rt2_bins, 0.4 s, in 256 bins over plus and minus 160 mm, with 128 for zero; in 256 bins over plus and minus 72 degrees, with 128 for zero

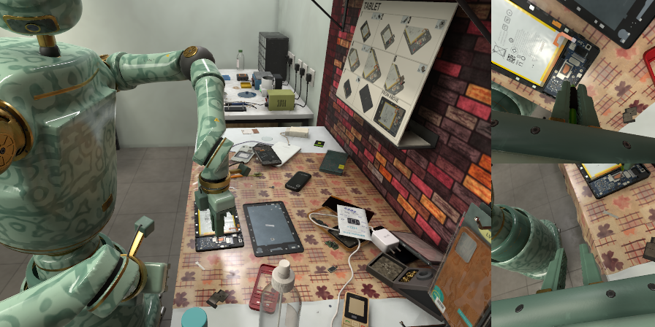R 358 -242 62, -1 68 -73, 100 1 -1, 20. L 473 -93 59, 1 0 -100, 50 -87 0, 10. Base. Camera 561 -659 553, -3 87 -48, 100 5 1

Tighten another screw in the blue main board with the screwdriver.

0 128 128 128 128 128 128 208 128 129 122 128 128 97 255 128 128 128
